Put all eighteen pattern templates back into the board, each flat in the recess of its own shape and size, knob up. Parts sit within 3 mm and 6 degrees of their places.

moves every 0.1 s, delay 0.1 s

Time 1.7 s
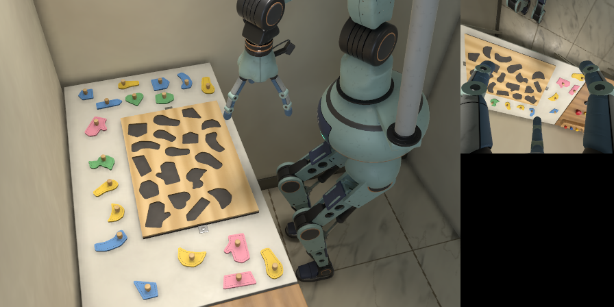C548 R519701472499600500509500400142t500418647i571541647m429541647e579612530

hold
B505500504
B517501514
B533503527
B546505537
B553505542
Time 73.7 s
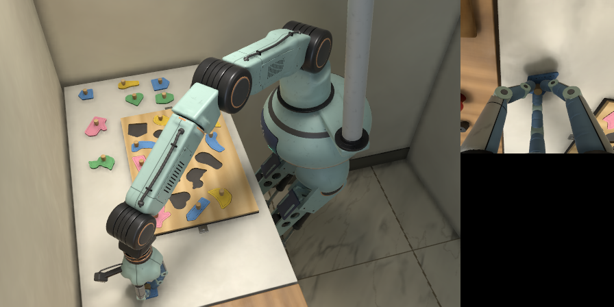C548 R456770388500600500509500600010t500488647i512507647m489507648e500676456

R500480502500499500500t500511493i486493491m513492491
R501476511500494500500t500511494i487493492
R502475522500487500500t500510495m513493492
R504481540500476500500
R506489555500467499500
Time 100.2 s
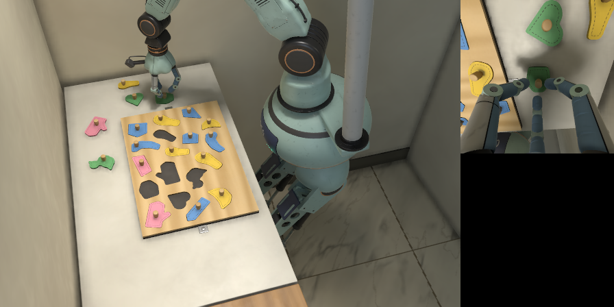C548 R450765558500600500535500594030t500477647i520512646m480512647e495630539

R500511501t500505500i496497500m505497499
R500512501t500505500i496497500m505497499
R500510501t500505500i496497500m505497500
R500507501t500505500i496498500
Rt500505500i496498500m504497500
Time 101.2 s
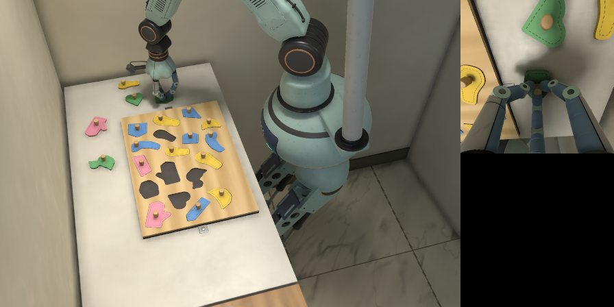C548 R450770558500600500535500594009t500487646i511507647m490506647e492634541

R500481498500499500500m509495495
R500476489500494499500i491495495
R500476477500488499500
R499482460500478500500
R499490444500469500500m510494494
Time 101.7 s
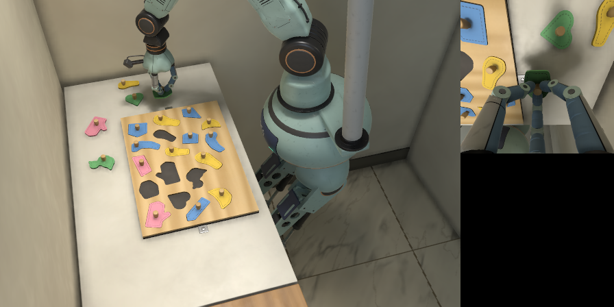C548 R450761554500600500526500596009t500488646i512507646m490506646e498628536

R499496435499465500500i490494494
R498499433499464500500t500509496i489493494m511493494
R498500433499464500500t500510495i487493493m512492493
R499500433499463500500i487493492m513492492
R499500433499463499500
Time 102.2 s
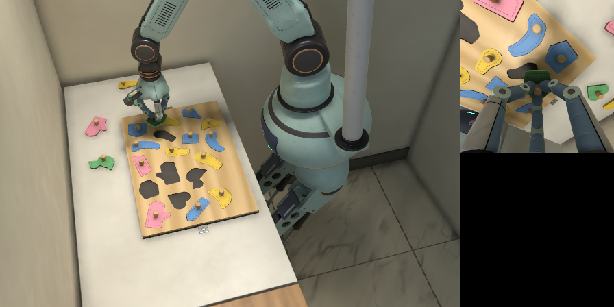C548 R449758520500600501465499594009t500488646i511506646m490506646e502625522

R498501434499464499500
R498501433499464500500
R498501434499465500500
R498503434499465500500
R498507439499467500500
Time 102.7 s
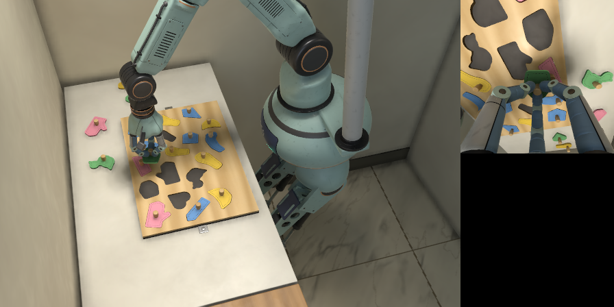C548 R449758484500600501413500550008t500488646i511506646m490506646e500629507

R499513453499474500500
R499517470499484500500
R499515486499493500500
R500512496
R500507500499500500500
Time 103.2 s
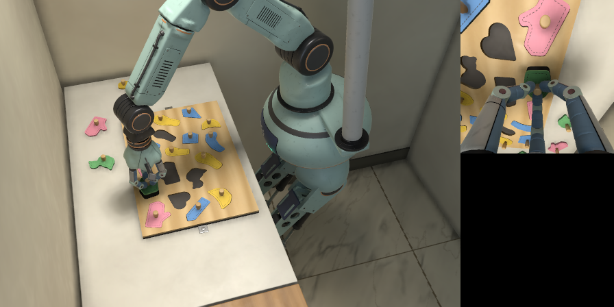C548 R448765462500600501401500512008t500488646i511506646m490506646e496637495

R500503501499500500500
hold
hold
R500501499500501500500
R499503499500502500500
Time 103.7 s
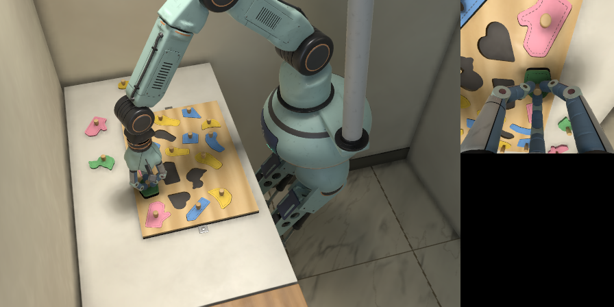C548 R448766462500600500401500512008t500488646i511506646m490506646e495638495

R499506499500502500500
R500507500
R500505500
R500503500
R500502500
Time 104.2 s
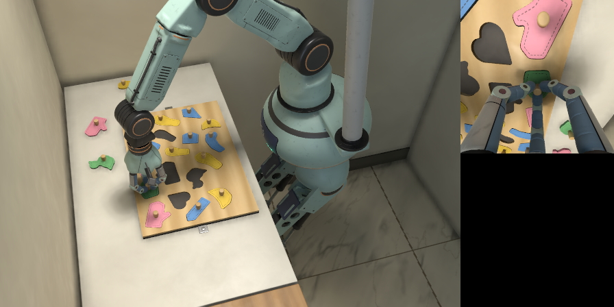C548 R448769462500600500401500514008t500488646i511506646m490506646e494639494

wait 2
Rt500505498i494496497m507496497
R500500500t500499500i499500500m501500500
R500499500t500498500i502501500m498501500
R500499500t500496500i503502500m496502500
R500495500t500491500i508505500m491505500
R500489500
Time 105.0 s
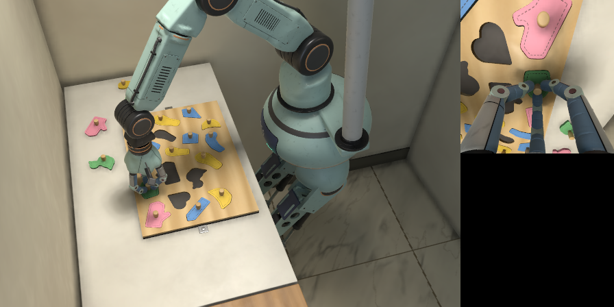C548 R448769462500600500401500514013t500485646i513507646m488507647e494639494

R498481502500499500500i505503500
R493478505500496500500
R481484515500490500500
R468492524500483500500
R459497532500478500500
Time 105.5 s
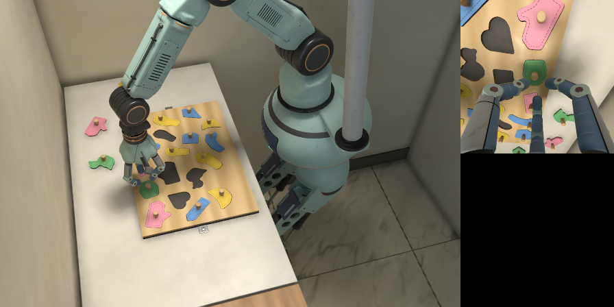C548 R444760465500600500400500507030t500477647i520512646m480512647e496635498

R455500536500476500500
R453502537500475500500
R454505535500475500500
R461509530500479500500
R471512523500484501500
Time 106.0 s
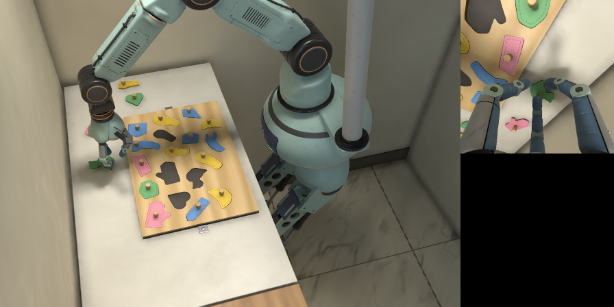C548 R421760483501600500407500464030t500477647i520512646m480512647e485643506

R484511513500491501500
R494508504501496501500
hold
hold
R501500500
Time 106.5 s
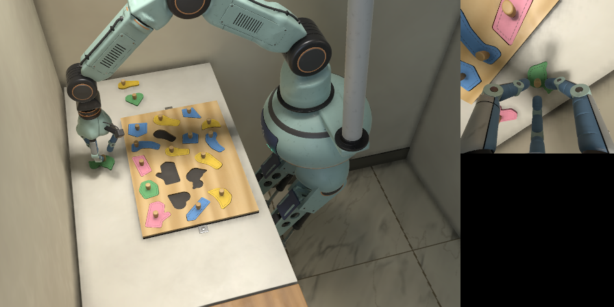C548 R412765490500600500414500450030t500477647i520512646m480512647e479650508

hold
R500501500t500505500i496498500m505497500
R500506500
R500512500t500505500m505497499
R500513500t500505500i496498500m505497499
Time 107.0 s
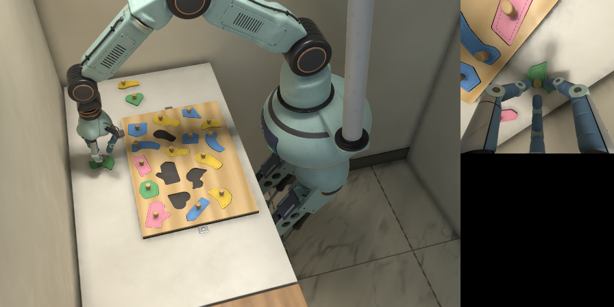C548 R412766490500600500413500450024t500481647i518510646m483510647e479650508

R500511499t500505500i496498500m505497500
R500507500t500505500i496498500
R500503500t500505500i496498500m504498500
Rt500505500i496497500m505497500
Rt500502499i498498499m503498498
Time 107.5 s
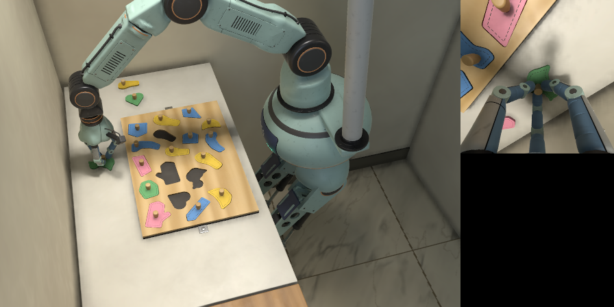C548 R412771490500600500413500450011t500488647i513508647m489507647e477653508

R500499500t500506496i493495495m508495494
R500497500t500510494i488493492m513492491
R500488500t500511494i486492492m513492492
R502480499500499500500i487493493
R511476497500494500500t500510495
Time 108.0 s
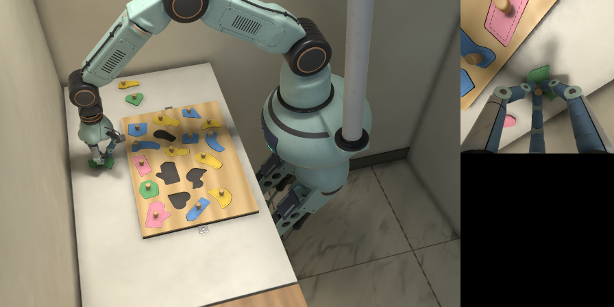C548 R412769490500600500413500450008t500489646i512507646m490506646e478651508

R522476495500486500500
R540481490499474500500
R555489487500464499500
R563495485500458499500
R565498484500457499500
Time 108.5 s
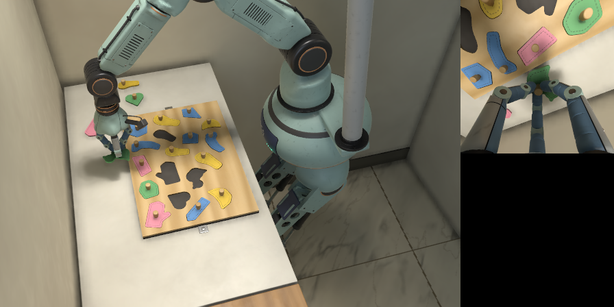C548 R429758486499600500437500423008t500489646i512507646m490506646e490637507

R566500484500457499500
R566501484500457499500
R564503484500457499500
R559506485500461499500
R546512489500470499500
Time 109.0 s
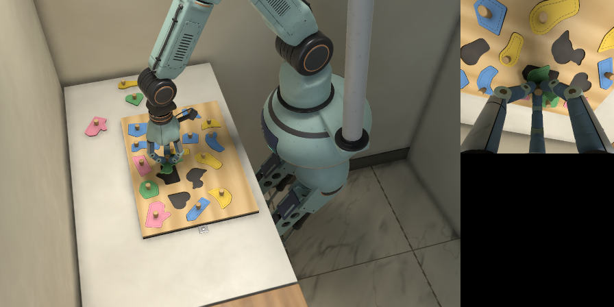C548 R460758478499600500504500400008t500489646i512507646m490506646e507625505

R528516493499481499500
R513516497499491499500
R504513499
R500507500500500500500
hold
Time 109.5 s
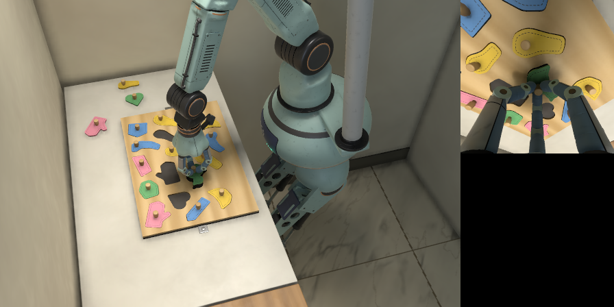C548 R478766474500600500543500410008t500489646i512507646m490506646e508626501

hold
R499501499
R499503499500499500500
R499506499
R499507500
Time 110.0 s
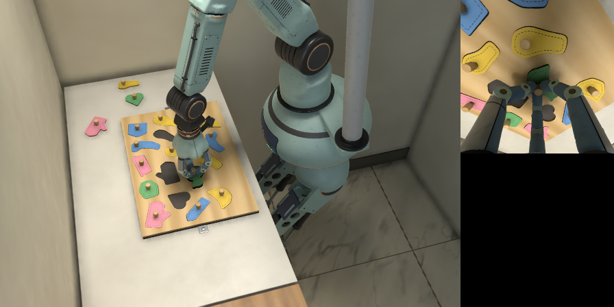C548 R478767473500600500544500410008t500489646i512507646m490506646e508626500

R500505500
R500503500
hold
hold
hold
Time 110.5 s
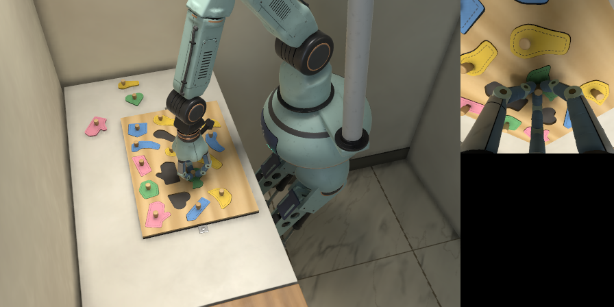C548 R477769473500600500544500410008t500489646i512507646m490506646e506628499

Rt500505498i493496497m506497497
R500499500t500501500i499500500m501500500
Rt500498500i502501500m498501500
R500498500t500496500i503502500m497502500
R500494500t500489499i508504499m491505499
